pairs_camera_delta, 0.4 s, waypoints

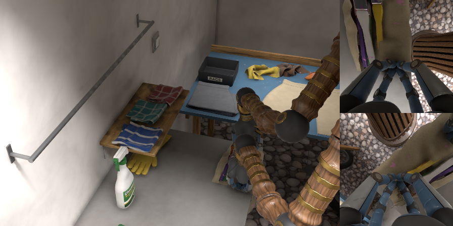R 350 175 1891, 12 86 50, -96 -2 27, 8, tips 0 -14 179, 14 0 179, 0 14 179, -14 0 179. L 300 298 1747, 9 65 76, 93 -33 17, 9, tips 0 14 179, 14 0 179, 0 -15 179, -13 0 179. Base. Camera 2206, -1 -81 -59

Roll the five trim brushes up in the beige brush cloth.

R: position x=+3 y=-4 z=+7 rotation rx=-0.4 ry=+0.1 rz=-0.1 grip=+1 index index_x=+0 index_y=+0 index_z=+0 middle middle_x=-1 middle_y=+2 middle_z=+1 ring ring_x=+0 ring_y=+0 ring_z=+0 | L: position x=+0 y=+1 z=+2 rotation rx=+0.1 ry=+0.0 rz=+0.0 grip=-1 thumb thumb_x=+0 thumb_y=+0 thumb_z=+1 index index_x=+0 index_y=+0 index_z=+0 middle middle_x=+0 middle_y=+1 middle_z=+0 ring ring_x=-2 ring_y=-1 ring_z=+2 | base forward=+0 left=+0 turn_left=+0.0
